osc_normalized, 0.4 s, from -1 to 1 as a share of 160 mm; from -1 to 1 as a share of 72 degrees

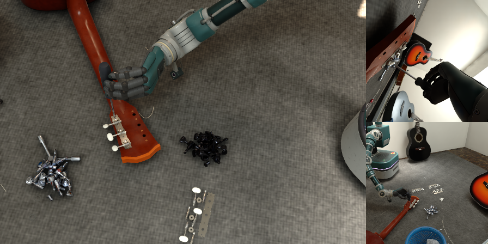R 580 -567 153, 91 -41 -7, 41 89 21, 19, tips 7 28 123, 21 61 125, 4 62 126, -13 62 122, -27 57 109. Camera 823 -87 1004, -34 -33 -88, -80 60 8

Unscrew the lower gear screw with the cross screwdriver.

[0.024, 0.002, -0.004, -0.018, 0.040, 0.006, 0.92, -0.019, -0.039, 0.019, 0.002, 0.017, 0.010, 0.003, 0.006, 0.004, 0.000, 0.000, 0.000, 0.000, 0.000, 0.000]
